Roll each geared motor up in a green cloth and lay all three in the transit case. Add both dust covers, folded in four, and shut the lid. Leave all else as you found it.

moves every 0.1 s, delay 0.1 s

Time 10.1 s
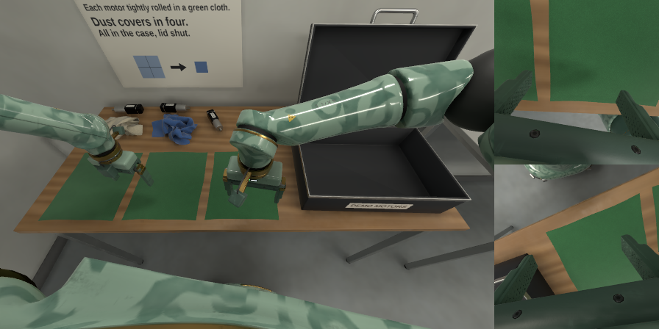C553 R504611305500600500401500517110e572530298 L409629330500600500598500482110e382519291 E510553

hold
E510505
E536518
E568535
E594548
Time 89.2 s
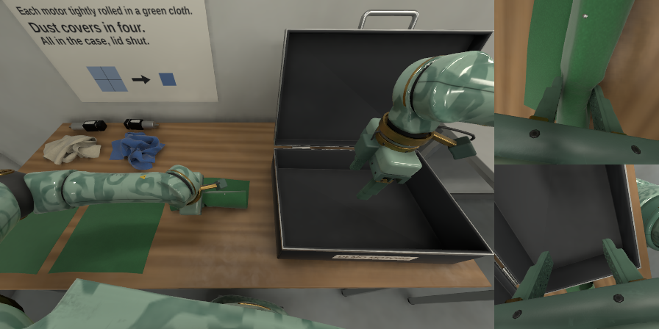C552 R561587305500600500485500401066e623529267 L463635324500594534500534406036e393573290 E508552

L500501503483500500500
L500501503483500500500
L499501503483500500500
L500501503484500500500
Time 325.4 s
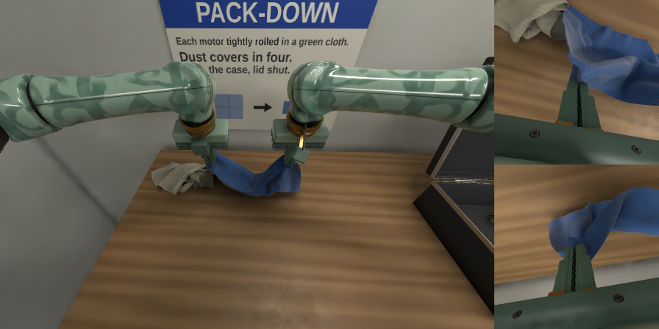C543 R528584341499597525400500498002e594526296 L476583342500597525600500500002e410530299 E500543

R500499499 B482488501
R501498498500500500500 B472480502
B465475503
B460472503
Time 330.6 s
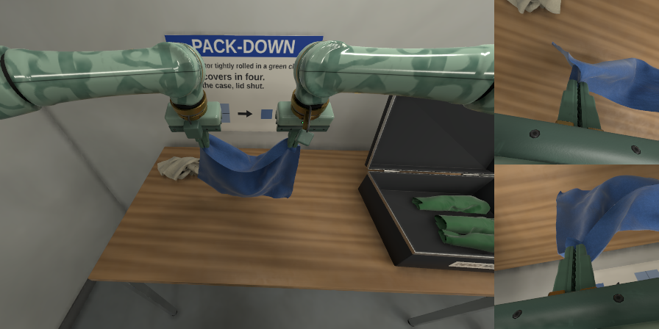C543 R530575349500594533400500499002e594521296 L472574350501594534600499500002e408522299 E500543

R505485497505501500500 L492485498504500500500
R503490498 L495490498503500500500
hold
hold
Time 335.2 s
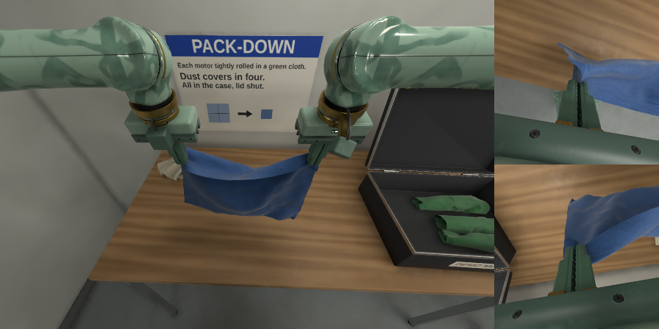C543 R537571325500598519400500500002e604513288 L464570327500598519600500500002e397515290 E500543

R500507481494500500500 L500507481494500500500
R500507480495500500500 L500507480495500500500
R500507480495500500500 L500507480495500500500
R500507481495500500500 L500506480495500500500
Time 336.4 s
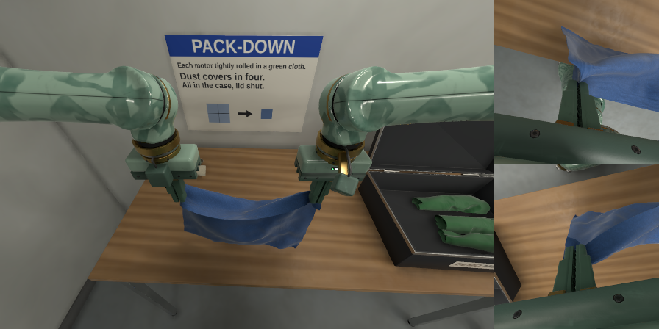C543 R537584310500600500400500500002e605518289 L464584312500600500600500500002e395519291 E500543

R500517515 L500517515
R501516515 L500516515
R501514516 L500514516
R500512517 L500513517
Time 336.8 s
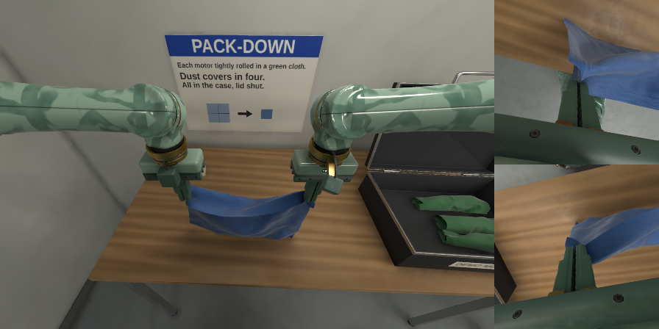C543 R537592317500600499400500500002e604523291 L464591318500600499600500500002e397525293 E500543

R500513517 L500513517
R500513517 L500513517
R500512517 L500513517
R500512517 L500512517
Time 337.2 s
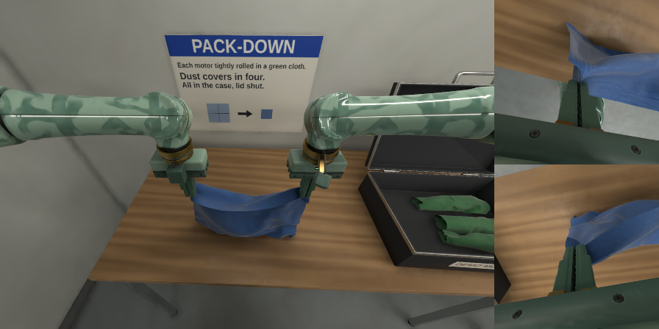C543 R537597324500600499400500500002e602527294 L464597326500600499600500500002e399529296 E500543

R500512518 L499512518
R500511519 L499511519
R500511520 L500511519
R500511519 L500511519
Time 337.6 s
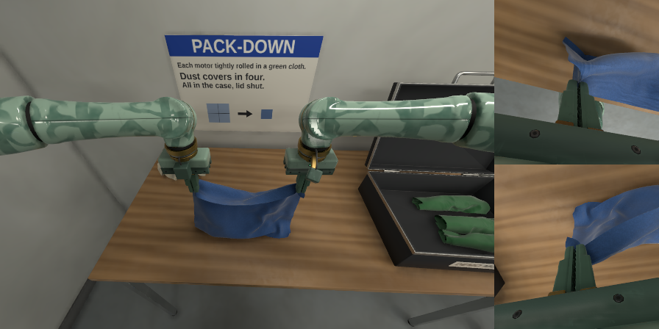C543 R537603332500600499400500500002e599532296 L464602334500600499600500500002e402533298 E500543

R501511518 L500511518
R500507513 L500507513
L500503505
R500499500
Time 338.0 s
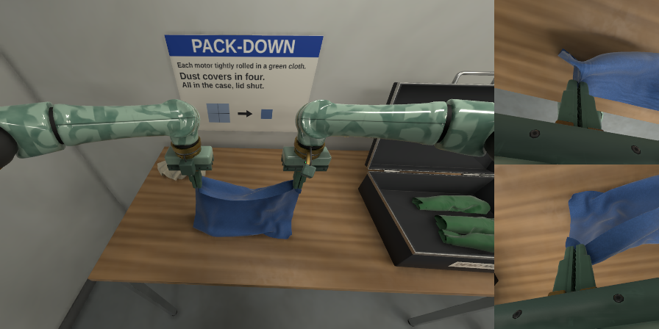C543 R537607339500600499400500500002e595535298 L464606341500600499600500500002e406537300 E500543

hold
hold
hold
hold
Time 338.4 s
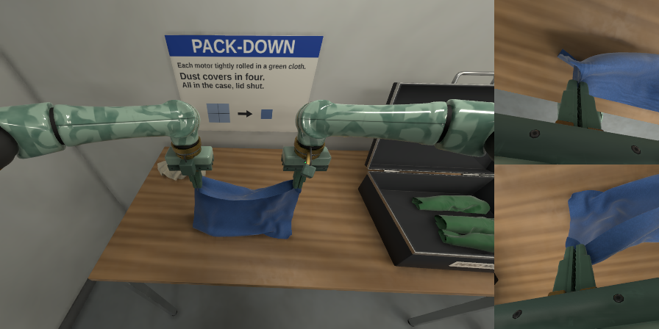C543 R537607339500600500400500500002e595535299 L464606341500600499600500500002e406537300 E500543

hold
E500509
E500527
E500545
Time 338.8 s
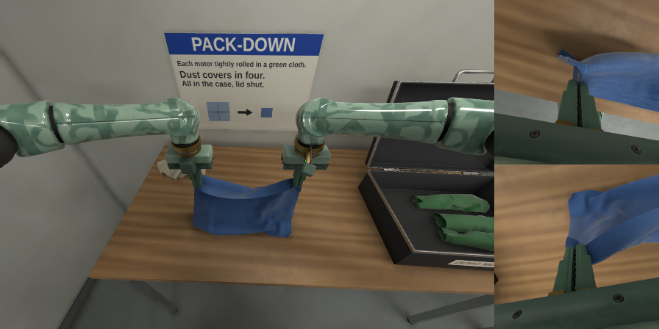C544 R537606339500600500400500500002e595535299 L464605341500600499600500500002e406537300 E500544

E500547
hold
hold
hold
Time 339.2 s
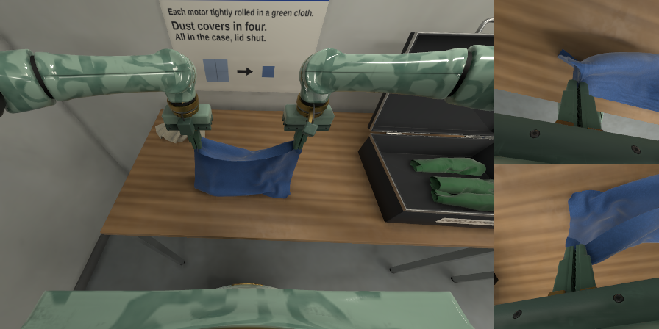C554 R537603341500600500400500500002e595532301 L464602343500600499600500500002e406533302 E500554

hold
hold
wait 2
R500491499 L500490499
R500482498 L499481498
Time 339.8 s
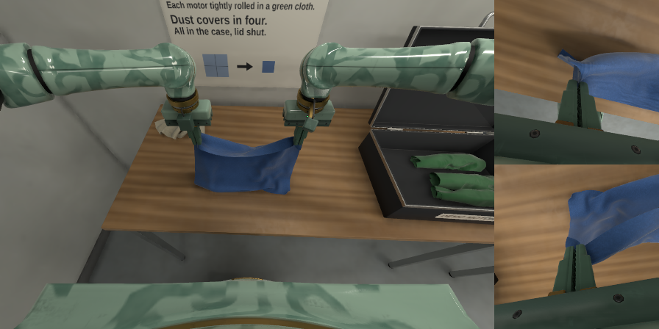C554 R537602341500600500400500500002e595531301 L464602343500600499600500500002e406533303 E500554

R501478497 L499477497
R501478497 L499478498500500501500
R501478497 L499478498
R501478497 L500478498
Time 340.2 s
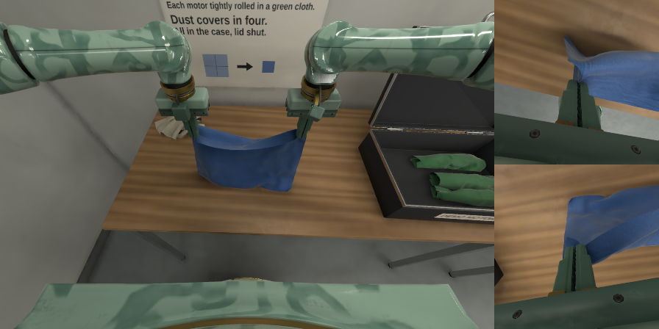C554 R537593341500600500400500500002e596527300 L464592343500600500600500500002e405528302 E500554

R500480494 L500480495
R500482491 L500481491
R500482490 L500481490
R500482490 L500482490
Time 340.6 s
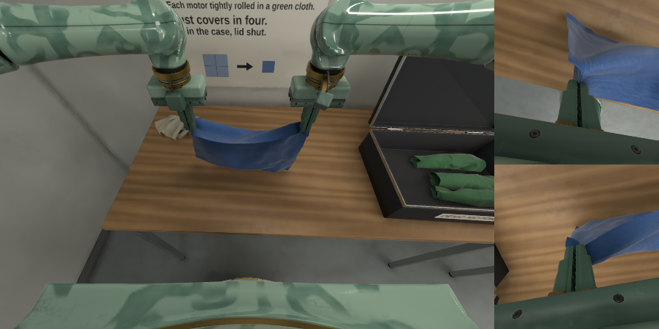C554 R538585338500600500400500500002e598521298 L464584340500600500600500500002e404523300 E500554

R500482490 L500483490500500500500
R500483489 L500483489
R500489487 L500488487
R500494485 L500493484
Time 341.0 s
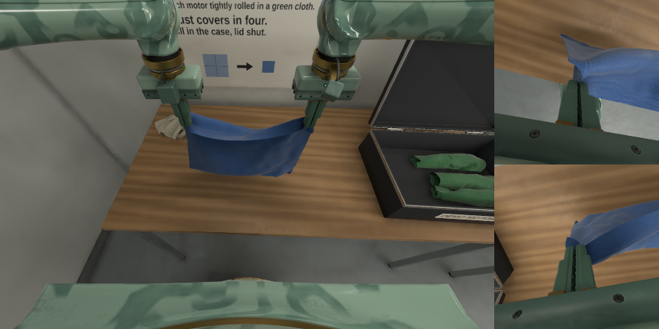C554 R538578334500600500400500500002e599516296 L464577336500600500600500500002e402518298 E500554

R500496483 L500496484
R500496483 L500496484
R500496483 L500496483
R500496483 L500496483
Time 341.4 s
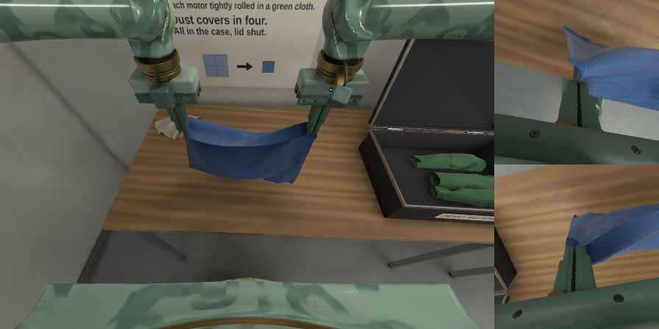C554 R538576327500600500400500500002e602514294 L464575329500600500600500500002e400515296 E500554

R500496484 L500496483
R500496484 L500496483
R500496483 L500496483
R500496484 L500496485
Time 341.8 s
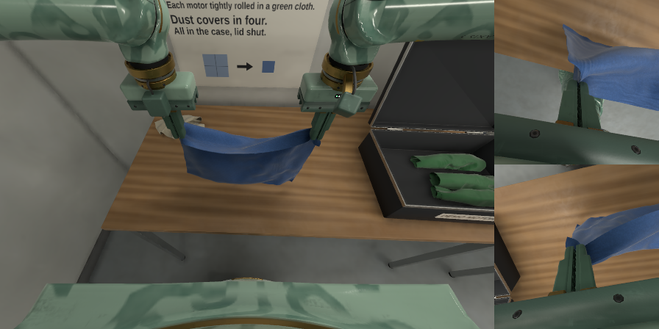C554 R538575320500600500400500500002e604512292 L463574322500600500600500500002e397513294 E500554

R500498490 L500498490
L500499496
hold
hold
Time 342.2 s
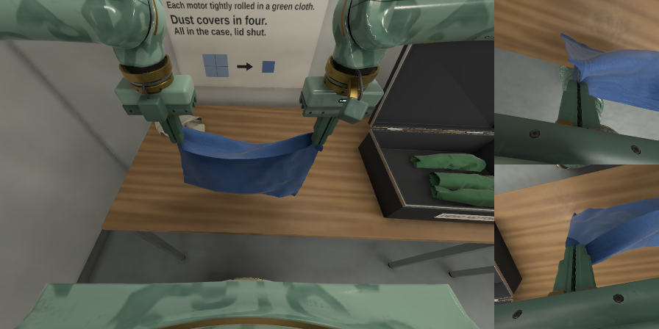C554 R538574316500600500400500500002e605511290 L463573318500600500600500500002e396512293 E500554

R500499499
hold
hold
hold
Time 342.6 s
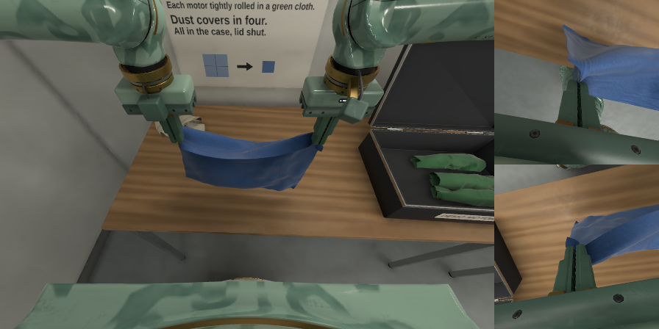C554 R538574316500600500400500500002e605511291 L463573318500600500600501500002e396512293 E500554

hold
hold
hold
hold
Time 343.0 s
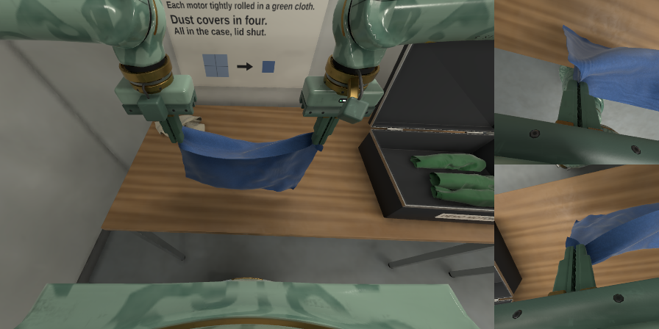C554 R538574316500600500400500500002e605511290 L463573318499600500600501500002e396512293 E500554

hold
hold
hold
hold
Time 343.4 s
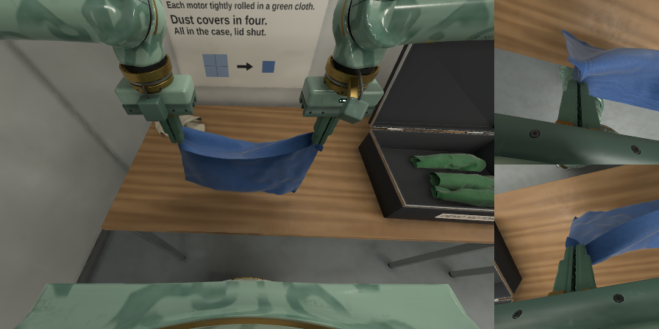C554 R538574316500600500400500500002e605511290 L463573318499600500600501500002e396512292 E500554

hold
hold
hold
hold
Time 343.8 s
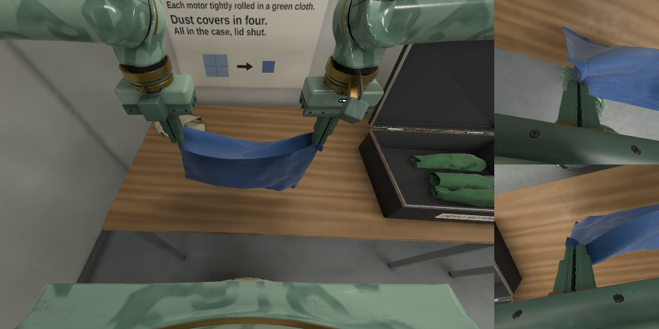C554 R538574316500600500400500500002e605511290 L463573318499600500600501500002e396512292 E500554

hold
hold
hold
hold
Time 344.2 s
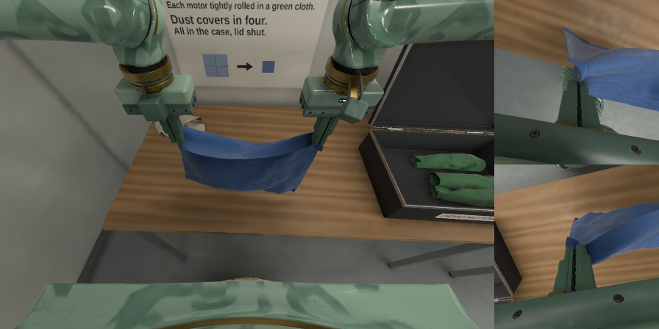C554 R538574316500600500400500500002e605511290 L463573318499600500600501500002e396512292 E500554

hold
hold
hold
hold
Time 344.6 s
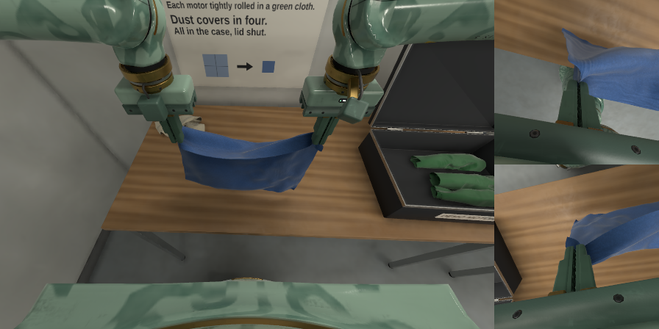C554 R538574316500600500400500500002e605511290 L463573318499600500600501500002e396512292 E500554

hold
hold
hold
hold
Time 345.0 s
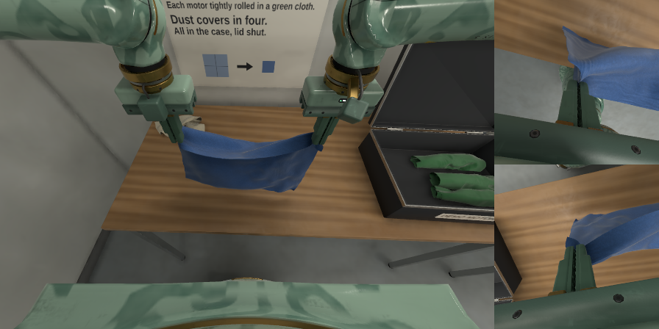C554 R538574316500600500400500500002e605511290 L463573318499600500600501500002e396512292 E500554

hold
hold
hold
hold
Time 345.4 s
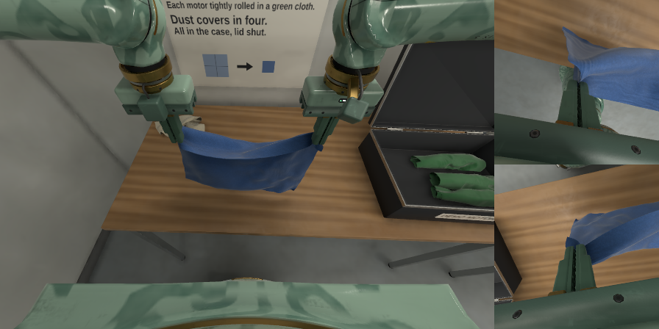C554 R538574316500600500400500500002e605511290 L463573318499600500600501500002e396512292 E500554

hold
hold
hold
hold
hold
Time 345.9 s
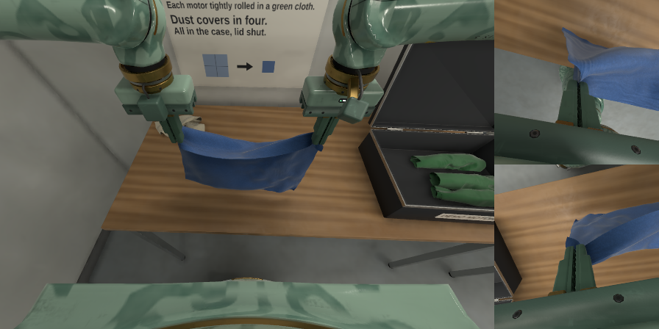C554 R538574316500600500400500500002e605511290 L463573318500600500600500500002e396512292 E500554

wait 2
R500501499 L500500499
R501503498499500500500 L499502498499500500500
R501504497498501500500 L499504497498500500500
R501504496498501500500 L499505497497500500500
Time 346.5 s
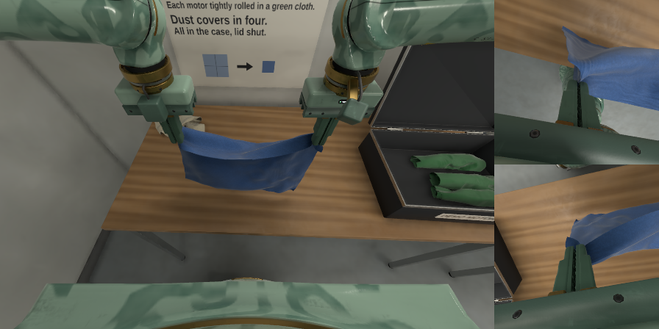C554 R538575316500600499400500500002e605511291 L463573318500600500600500500002e396512293 E500554

R502504496498500500500 L498505496
R502505496498500500500 L498505496498500500500
R502505496497500500500 L498504496498500499500
R501505497 L499504497497500499500
